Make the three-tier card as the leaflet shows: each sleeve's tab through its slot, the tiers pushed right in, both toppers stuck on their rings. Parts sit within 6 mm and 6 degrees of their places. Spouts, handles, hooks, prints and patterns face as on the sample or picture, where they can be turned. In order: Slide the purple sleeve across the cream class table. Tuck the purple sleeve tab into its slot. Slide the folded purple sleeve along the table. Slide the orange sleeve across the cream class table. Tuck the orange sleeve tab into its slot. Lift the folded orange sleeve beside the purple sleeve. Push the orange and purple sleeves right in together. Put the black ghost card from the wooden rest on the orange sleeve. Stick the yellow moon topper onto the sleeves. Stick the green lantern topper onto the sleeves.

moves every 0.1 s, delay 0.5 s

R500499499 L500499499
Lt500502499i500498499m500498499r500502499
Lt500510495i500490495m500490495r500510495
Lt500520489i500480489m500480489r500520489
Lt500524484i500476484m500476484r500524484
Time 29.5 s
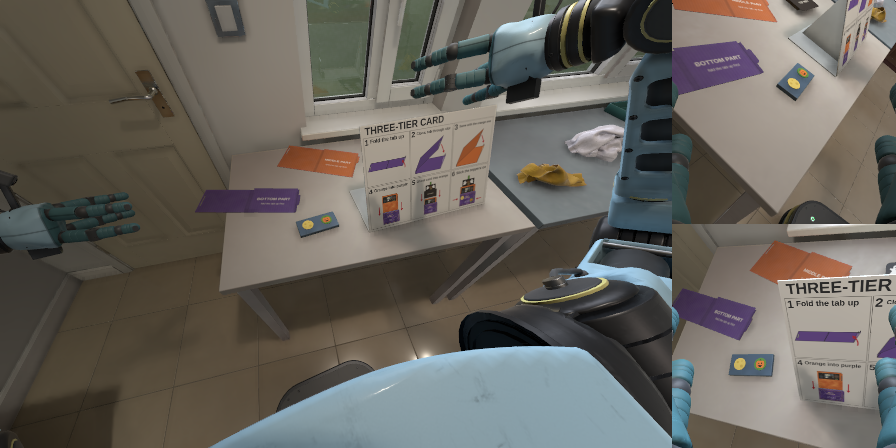C552 R539537350451556567587527541112t519434631i519566631m481566631r481434631e602569290 L395579318573533560568458440112t519566631i519434631m481434631r481566631e386597226 E479552

Lt500518487i500480486m500480486r500520486
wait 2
Lt500501499
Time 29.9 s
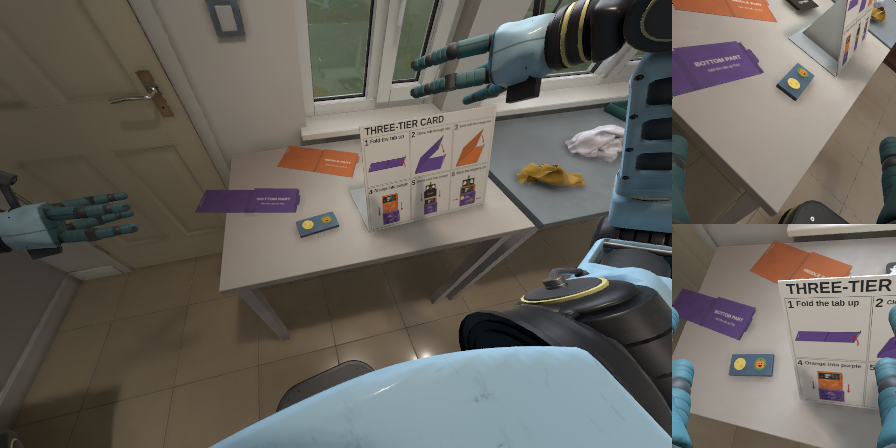C552 R539537350451556567587527541112t519434631i519566631m481566631r481434631e602569290 L395579318573533560568458440112t519576626i519425627m481425627r481575627e386597226 E479552

hold
B500503497
B500510490
B501519480
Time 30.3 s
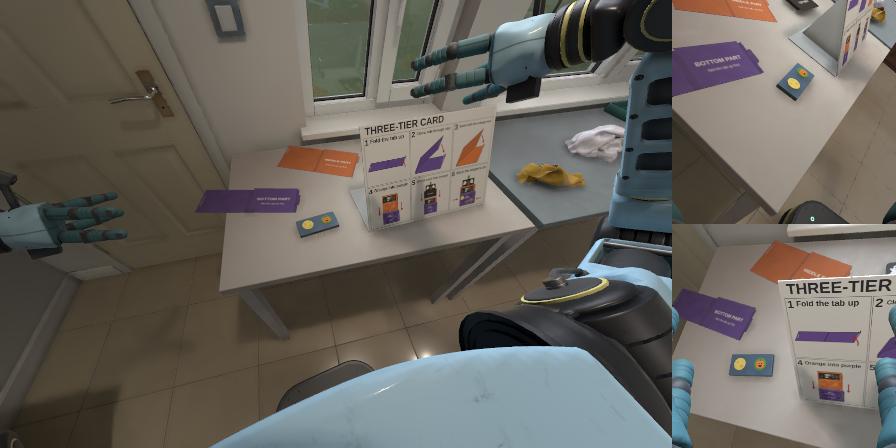C552 R539537350451556567587527541112t519434631i519566631m481566631r481434631e602569290 L395579318573533560568458440112t519594613i519405613m481405613r481595613e386597226 E479552

R497499497 B502529470
B503538461
B504546452
B505553445
L500500499 B506559440
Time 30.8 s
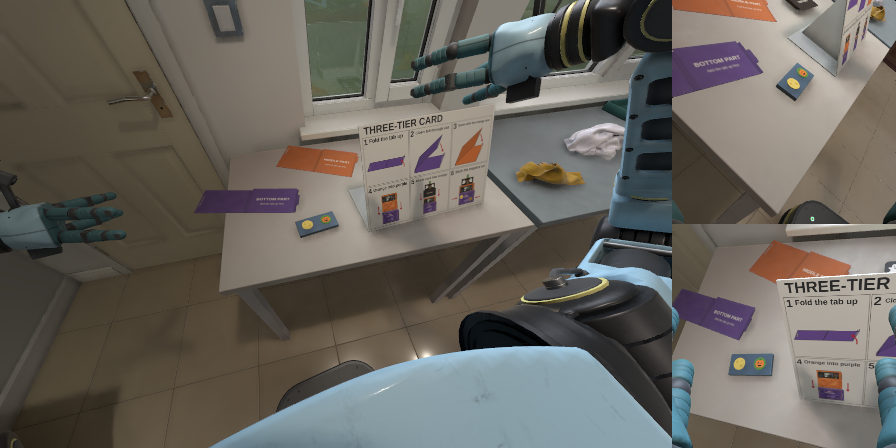C553 R539537350451556567587527541112t519434631i519566631m481566631r481434631e601569288 L394578318573534560568458440112t519595613i519405613m481405613r481595613e384597226 E479552

B506563435
B506565432
B507567430
B507567430
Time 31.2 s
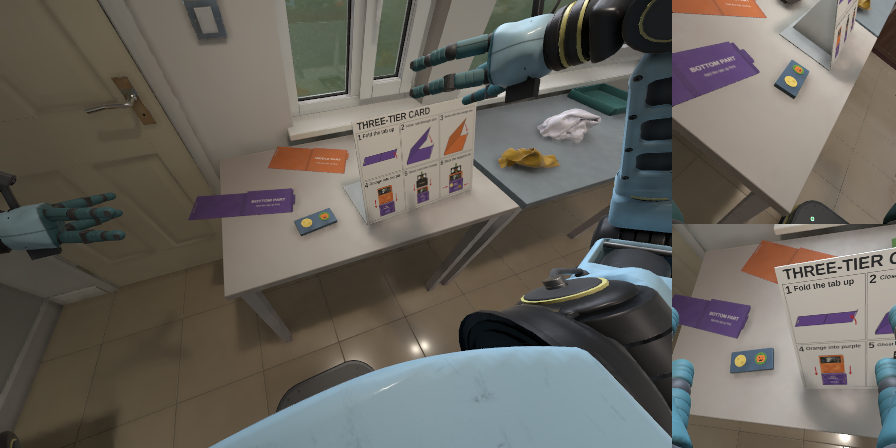C552 R539537350451556567587527542112t519434631i519566631m481566631r481434631e601569286 L394579318573534560568458440112t519595613i519405613m481405613r481595613e383597227 E479552

B507566431
B507563435
B506559439
B505553445
